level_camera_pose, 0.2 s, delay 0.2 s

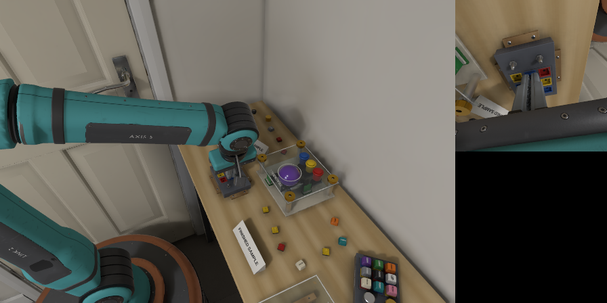R -33 593 512, -10 96 25, -92 0 -38, 3. Camera 632, -5 70 71, 100 7 0
R492648378490596525408500462003

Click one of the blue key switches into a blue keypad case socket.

R492648378490596525408500462018
